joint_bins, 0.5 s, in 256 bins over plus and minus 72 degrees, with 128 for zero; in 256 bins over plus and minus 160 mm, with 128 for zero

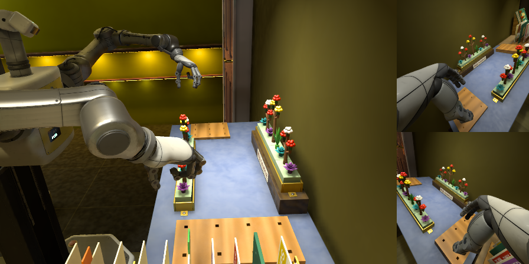R joints 120 101 -118 114 127 -39 1, 569 -385 230, -6 33 -94, 91 40 8, 69, tips 12 9 134, 26 93 136, 7 93 135, -11 43 71. L joints 83 102 -76 116 120 -44 9, 572 375 232, -7 -34 -94, -92 39 -8, 69, tips 12 -8 135, 25 -93 136, 6 -94 136, -11 -44 71. Torso joints 629. Base. Camera 640 -918 586, -2 91 -42, 100 0 -5

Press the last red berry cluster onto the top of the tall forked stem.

128 128 128 128 128 128 128 169 128 128 128 128 128 128 128 128 128 128 128 128 128 128 128 128 128 128 127 171 128 128 128 128 128 128 128 128 128 128 128 128 128 128 128 128
